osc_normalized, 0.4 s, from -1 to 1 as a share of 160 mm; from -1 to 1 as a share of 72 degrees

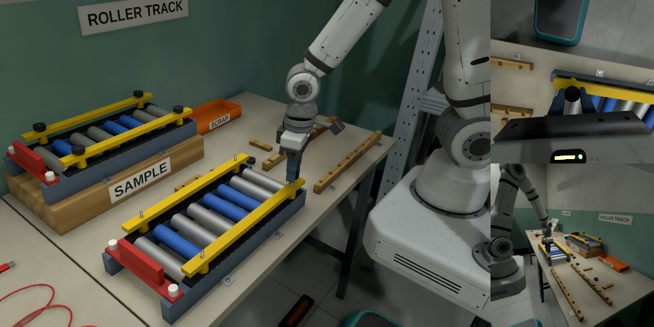R 361 189 126, 0 0 -100, -31 95 0, 28. Base. Camera -51 850 622, 55 -65 -52, -75 -66 2

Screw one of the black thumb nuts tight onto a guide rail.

[0.001, 0.001, -0.053, 0.000, 0.000, 0.000, 0.65, 0.000, 0.000, 0.000]
